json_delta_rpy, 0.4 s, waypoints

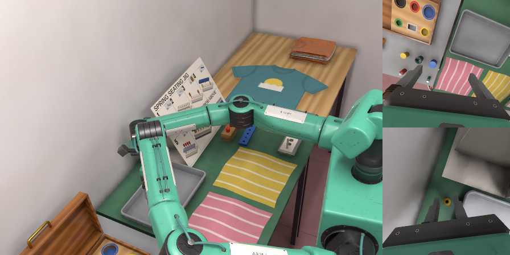R 825 -206 56, 12 -32 -94, -93 -36 1, 32. L 624 100 260, 0 0 -100, 0 -100 0, 110. Base. Camera 171 901 1200, 30 -73 -62, -94 -33 -6

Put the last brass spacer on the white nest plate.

{"right": {"position": {"x": -1.4, "y": 2.1, "z": -34.7}, "rotation": {"roll": 0.5, "pitch": 0.0, "yaw": 0.0}}, "left": {"position": {"x": 0.1, "y": -0.1, "z": -0.1}}, "base": {"forward": 0.0, "left": 0.1, "turn_left": 0.0}}
